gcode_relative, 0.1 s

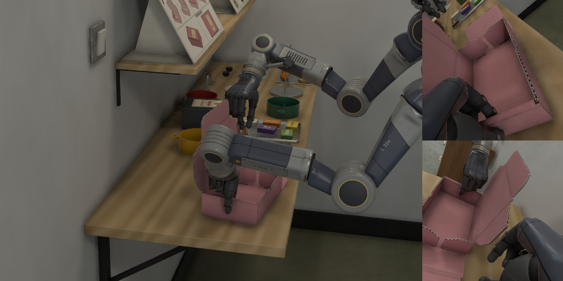R 547 -225 137, -6 21 -98, 38 91 18, 11, tips 15 28 124, 16 65 125, 6 44 75, -10 40 66, -21 39 59. L 531 89 38, 1 -2 -100, -4 100 -2, 0, tips 16 -38 124, 19 -56 126, 6 -45 63, -10 -43 56, -22 -42 51. Base. Camera 268 1590 799, 19 -91 -36, -98 -21 2

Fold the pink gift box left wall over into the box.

T1 G91 G1 X0.0 Y0.0 Z0.0 A0.0 B0.0 C0.0 S11.0
T2 G91 G1 X0.0 Y0.0 Z0.0 A-0.1 B-0.1 C1.6 S0.0
